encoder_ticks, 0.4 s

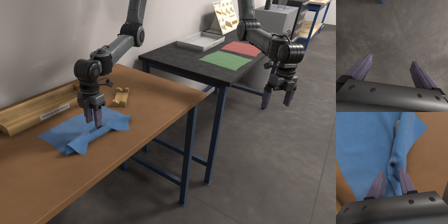R joints 18 11 31 68 7 -89 6, 465 -530 935, 0 0 -100, 72 70 0, 36. L joints 28 -3 -5 68 -1 -96 7, 585 184 999, 0 0 -100, 0 100 0, 94. Torso joints 641. Camera 1323 -497 1489, -81 25 -52, 27 96 4
2253,2174,2401,2826,2126,1031,2119,36,2365,2013,1986,2826,2035,952,2132,94,641

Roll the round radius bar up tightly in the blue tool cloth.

2276,2186,2385,2801,1927,1029,1885,66,2364,2013,1986,2826,2035,952,2132,94,641
